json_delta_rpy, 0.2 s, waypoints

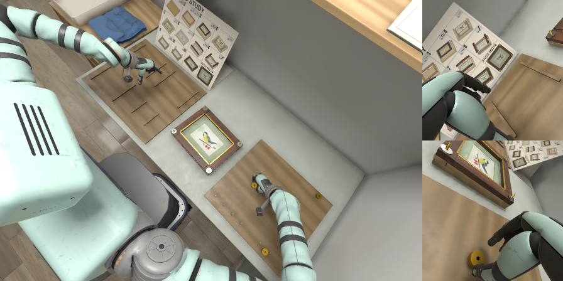R 446 -336 46, 0 0 -100, 53 85 0, 20, tips 13 16 105, 13 62 106, 5 36 62. L 449 287 160, 0 0 -100, -98 18 0, 60, tips 13 10 103, 13 -89 104, 5 -36 62. Base. Camera 183 -228 871, 31 18 -93, 68 -73 8

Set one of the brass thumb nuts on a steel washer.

{"right": {"position": {"x": 0.1, "y": -0.1, "z": -13.7}, "rotation": {"roll": -0.2, "pitch": -0.3, "yaw": 1.1}, "thumb": {"thumb_x": -0.7, "thumb_y": -0.6, "thumb_z": 0.0}, "index": {"index_x": -0.1, "index_y": 0.4, "index_z": 0.0}, "middle": {"middle_x": -0.1, "middle_y": 0.1, "middle_z": -1.6}}, "left": {"position": {"x": -0.1, "y": 0.1, "z": 0.0}, "rotation": {"roll": -0.1, "pitch": 0.3, "yaw": 0.2}, "thumb": {"thumb_x": 0.7, "thumb_y": -0.1, "thumb_z": 0.3}, "index": {"index_x": 0.0, "index_y": 0.1, "index_z": -0.2}, "middle": {"middle_x": 0.0, "middle_y": 0.0, "middle_z": 0.5}}, "base": {"forward": 0.9, "left": 0.0, "turn_left": 0.0}}
